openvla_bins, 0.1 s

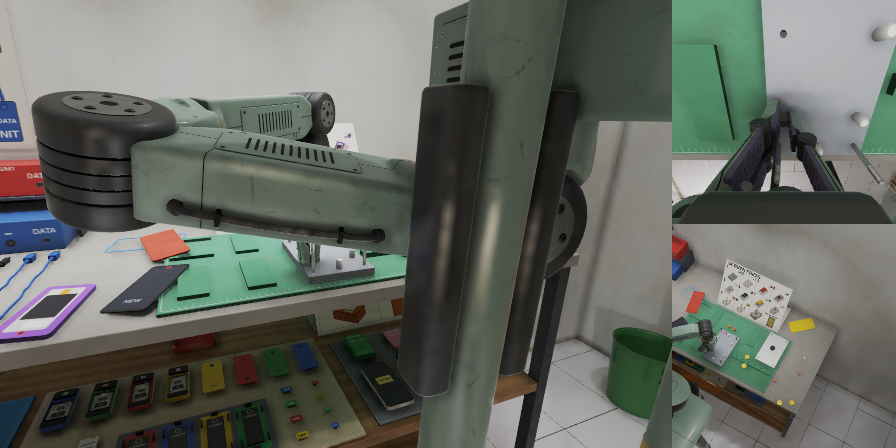R -48 53 677, -2 96 28, 93 -9 35, 9. Base. Camera 284, 1 -96 -28

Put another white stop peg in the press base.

128 128 128 128 128 128 13 128 128 128
